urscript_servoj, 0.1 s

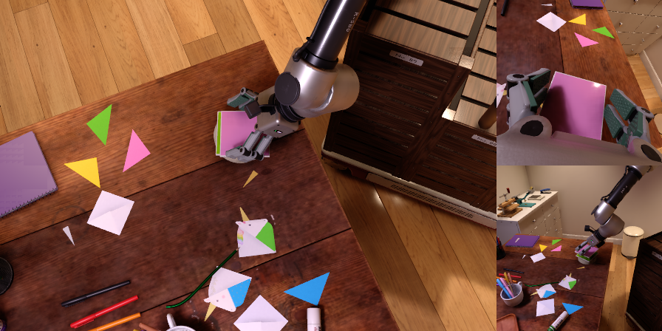R joints -78 45 92 112 -36 111, 508 548 845, 62 26 -74, 38 -92 -1, 99. Camera 272 951 1934, 16 -30 -94, -92 -40 -3
servoj([-1.3580, 0.7912, 1.5981, 1.9515, -0.6341, 1.9315])
rq_move(29)

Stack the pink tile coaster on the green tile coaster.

servoj([-1.3509, 0.7970, 1.6030, 1.9357, -0.6252, 1.9448])
rq_move(51)
